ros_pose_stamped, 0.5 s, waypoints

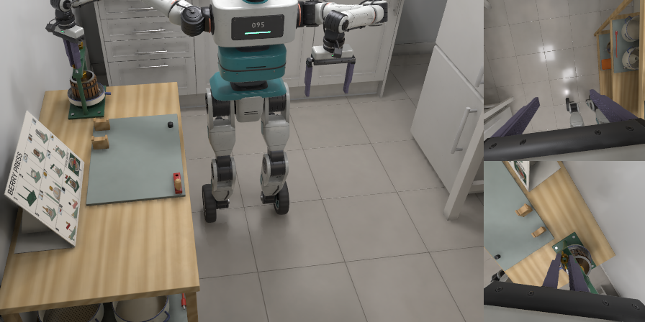R 55 -714 257, 0 1 -100, -67 -74 -1, 18. L 492 181 335, 0 0 -100, 0 -100 0, 128. Base. Camera 1965 -377 1354, -74 13 -66, 16 99 1
right_pose: {position: {x: 0.0550, y: -0.7143, z: 0.2567}, orientation: {x: -0.933, y: 0.361, z: -0.001, w: 0.003}}
right_gripper: {position: 0.0184}
left_pose: {position: {x: 0.4918, y: 0.1811, z: 0.3346}, orientation: {x: 1.000, y: 0.000, z: 0.001, w: 0.000}}
left_gripper: {position: 0.1280}
base: {forward: 0.0000, left: 0.0000, turn_left: 0.000}

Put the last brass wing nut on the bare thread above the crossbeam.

right_pose: {position: {x: 0.0533, y: -0.7149, z: 0.2526}, orientation: {x: -0.932, y: 0.362, z: 0.000, w: 0.001}}
right_gripper: {position: 0.0074}
left_pose: {position: {x: 0.4919, y: 0.1812, z: 0.3346}, orientation: {x: 1.000, y: 0.000, z: 0.001, w: 0.000}}
base: {forward: -0.0002, left: 0.0000, turn_left: 0.000}
